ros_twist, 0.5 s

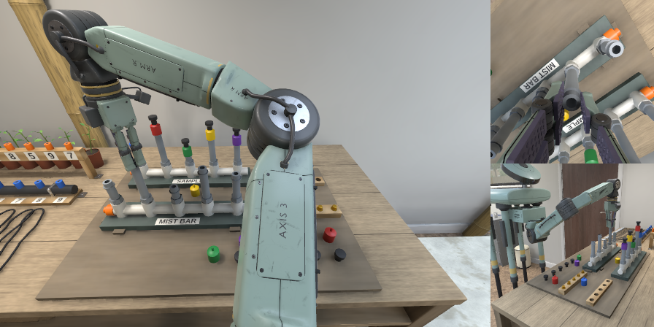R 639 271 221, 0 0 -100, 61 79 0, 18. Base. Head 0 35. Camera 244 0 488, 81 0 -58, 0 -100 0

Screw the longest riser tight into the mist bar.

twist: {linear: {x: 0.001, y: -0.001, z: 0.001}, angular: {x: 0.00, y: 0.00, z: -0.91}}
gripper: {position: 0.029}
cmd_vel: {linear: {x: 0.000, y: 0.000}, angular: {z: 0.000}}
head: {pan: 0.00, tilt: 0.00}
